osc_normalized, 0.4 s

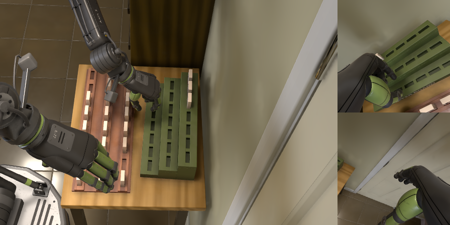R 454 -157 489, 0 0 -100, 100 0 0, 96, tips 15 -12 123, 21 106 124, 4 106 125, -13 107 122, -28 104 102. L 520 228 126, 1 0 -100, -99 -12 -1, 13, tips 15 -27 124, 15 -67 125, 6 -43 73, -10 -40 66, -21 -39 59. Base. Camera 614 -509 1235, -2 55 -83, 99 13 6

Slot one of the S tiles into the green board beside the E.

[0.002, -0.001, -0.001, 0.000, 0.000, 0.000, -1.00, 0.000, 0.000, 0.000, 0.000, 0.000, 0.000, 0.000, 0.000, 0.000, 0.000, 0.000, 0.000, 0.000, 0.000, 0.000, -0.293, -0.137, -0.243, 0.013, 0.002, 0.011, 0.74, 0.000, 0.000, 0.000, 0.000, 0.000, 0.000, 0.000, 0.000, 0.000, 0.000, 0.000, 0.000, 0.000, 0.000, 0.000, 0.000, 0.000, 0.000]
